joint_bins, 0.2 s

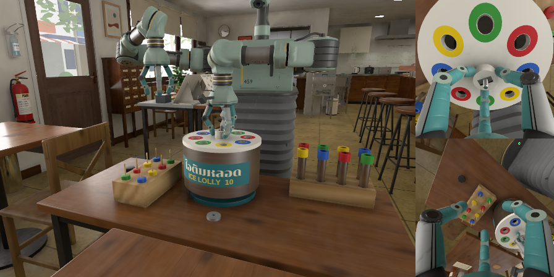R joints 101 69 -75 125 -124 137 97, 358 -339 1046, 0 0 -100, 0 100 0, 72, tips 0 -44 147, 38 22 147, -39 22 147. L joints 91 2 -90 92 -125 110 -34, 439 -81 925, 0 0 -100, 2 -100 0, 40, tips 0 29 146, 24 -14 146, -23 -13 145. Torso joints 331. Base. Camera 1276 107 1129, -93 -26 -25, -27 96 -1

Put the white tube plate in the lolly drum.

126 121 128 125 128 125 126 107 128 129 127 126 127 127 130 127 127 133 128 130 127 132 131 126 78 128 131 128 130 127 128 125 127 128 128 128 128 128
